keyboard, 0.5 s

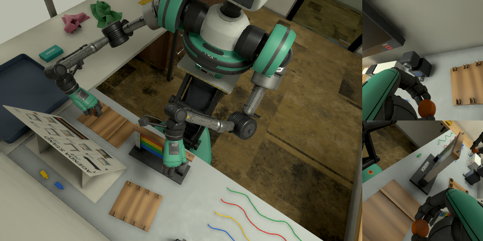R -253 841 534, -1 100 0, 91 1 -41, 22, tips 15 29 124, 24 64 125, 6 67 125, -10 41 57, -22 41 52. L 71 774 278, 1 100 -4, -9 4 100, 22, tips 16 -25 125, 24 -63 125, 7 -62 126, -10 -43 56, -22 -42 51. Base. Camera 990, 13 84 52, 99 -16 0

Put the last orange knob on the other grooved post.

R> d101 r60 s48 q36 x15 thumb 1 0 0 ring 0 1 -1 L> d49 r30 w27 i1 q4 j1 x14 thumb 1 0 -1
